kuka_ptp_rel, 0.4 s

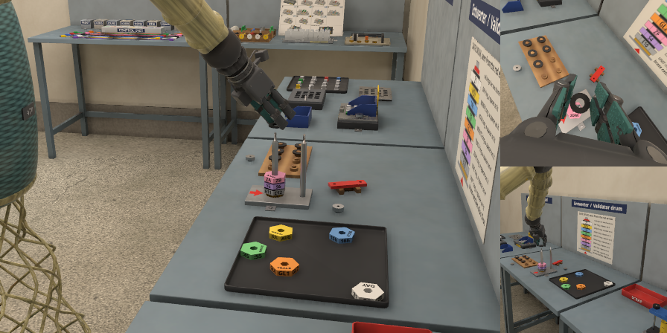R joints 131 21 44 114 -111 -23 70, 767 66 211, 52 43 -74, 63 -78 0, 35. Torso joints 658. Base. Camera 798 -1257 591, -7 93 -36, 100 7 -1

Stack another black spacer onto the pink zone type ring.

PTP_REL {A1 0.13, A2 0.62, A3 -0.23, A4 0.44, A5 -0.31, A6 0.08, A7 -0.10}
GRIP(24.9)
